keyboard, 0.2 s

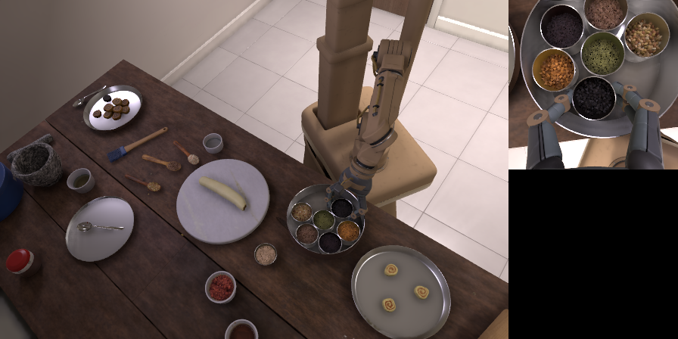R 116 841 407, -33 88 -33, -70 0 72, 48, tips 0 -31 122, 10 30 123, -10 32 123. Camera 874, -11 83 54, 99 13 0

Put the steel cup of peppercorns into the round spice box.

> f1 s1 thumb 0 -11 1 index 0 11 1 middle 0 9 1
